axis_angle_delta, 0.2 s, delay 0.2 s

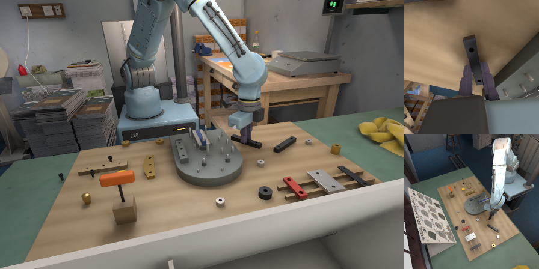R 449 309 33, 1 0 -100, 59 -81 0, 15. Camera 1021 46 349, -88 19 -44, 23 97 -4

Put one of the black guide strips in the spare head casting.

position: 0.0 -1.1 2.8; rotation: -0.01 0.02 -1.00 2.5; gripper: 0.0
